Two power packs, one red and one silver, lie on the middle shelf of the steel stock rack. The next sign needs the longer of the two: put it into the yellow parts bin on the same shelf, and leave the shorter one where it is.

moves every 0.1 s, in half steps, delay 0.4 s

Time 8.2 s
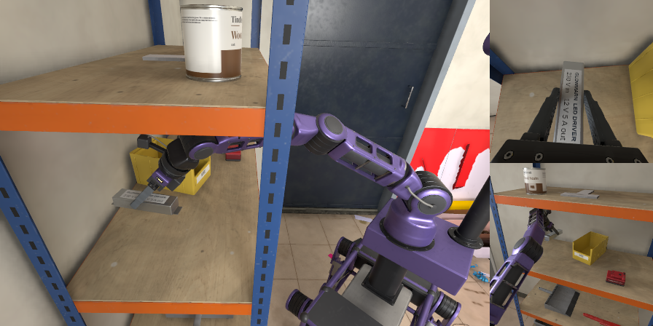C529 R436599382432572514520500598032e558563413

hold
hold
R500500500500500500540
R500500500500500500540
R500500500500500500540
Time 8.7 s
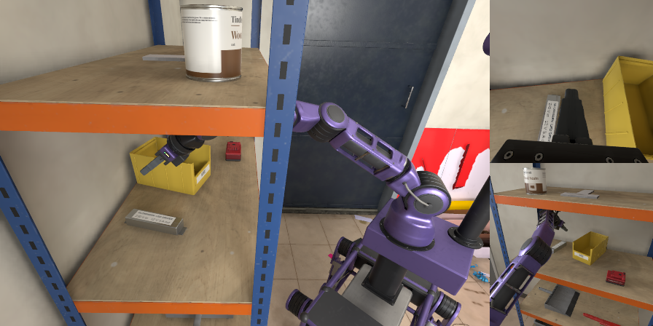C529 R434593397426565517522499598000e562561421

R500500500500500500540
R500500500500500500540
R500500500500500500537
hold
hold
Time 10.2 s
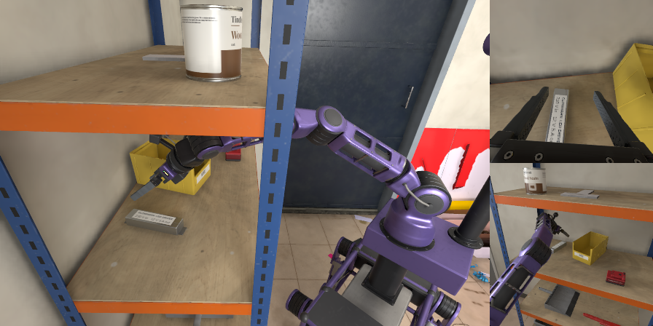C529 R434607390427566517523500597080e559565419

R505536496
R503520497
hold
hold
hold
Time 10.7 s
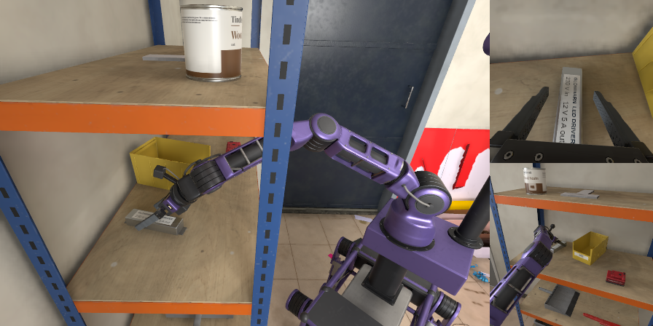C529 R436625385427567517524500597080e557569419

R500500500500500500460
R500500500500500500460
R500500500502500499460
R500500500500500500460
R500500500500500500460
R500500500500500500490
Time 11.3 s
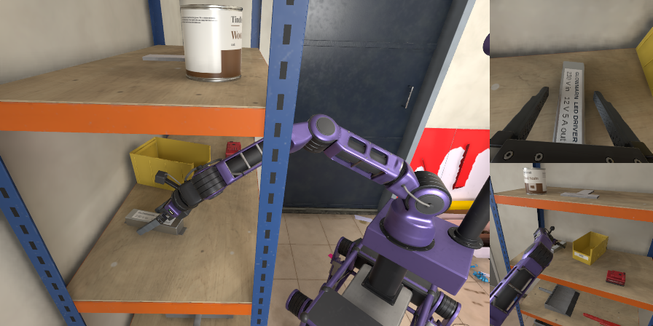C529 R436627385427567517524500597067e557569419

R500492503499500498490
R499474506500500497490
R499448511500500497500
R500426518499500496500
R498418535
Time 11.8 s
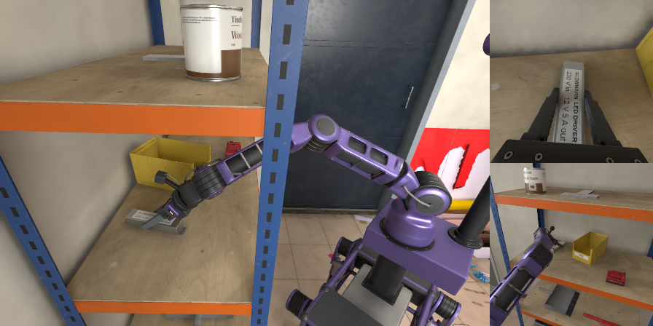C529 R436627385428567517523500597042e557569419

R495418548500500500500
R494420559501500504500
R495424566502500509500
R495428573503500510500
R496438581504500512500
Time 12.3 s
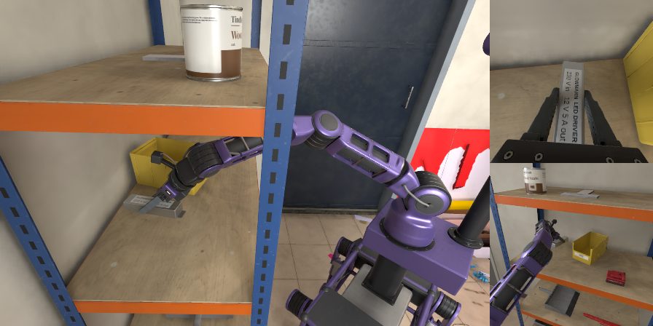C529 R436611391430569517523500597042e559565420

R498446587504500515500
R501458590503500513500
R505470589502498509500
R509488591500498503500
R512506588497500497500
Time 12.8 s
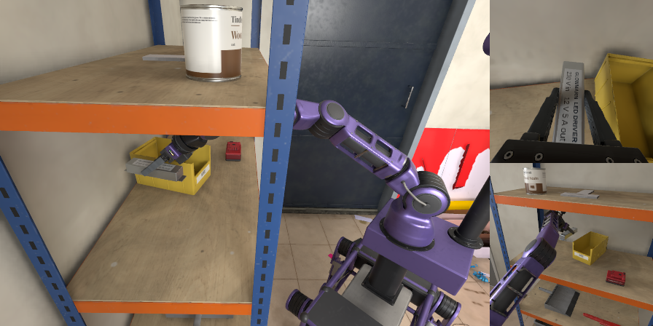C529 R434593410424563519523499597042e566559430

R514526581496500488500
R515540565495502484500
R509544546496502485500
R504536527500502490500
R502518512
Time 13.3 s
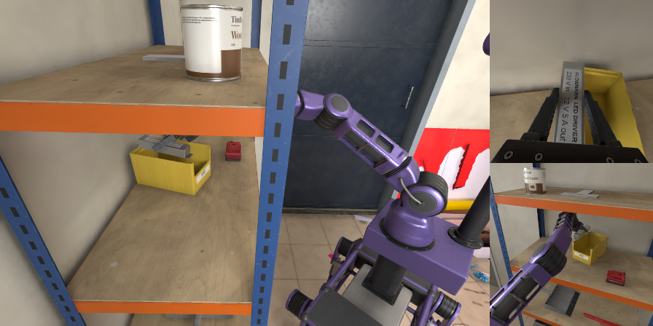C529 R436590434422560518523500597042e571561442

hold
hold
hold
R497522505497502497500
R492548512498502494500
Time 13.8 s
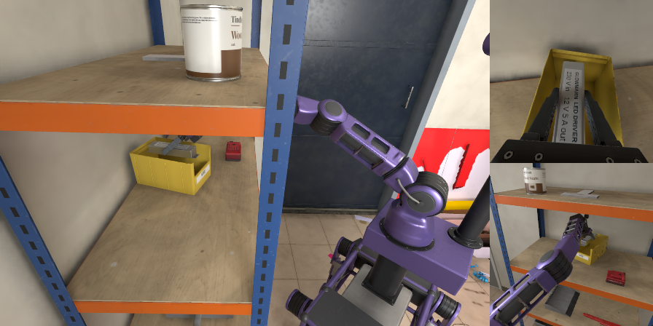C529 R437598443428568517524500597042e570565444

R487570516499504496500
R487572516
R492572512501504502500
R496566508503504503500
R498552504501502504500
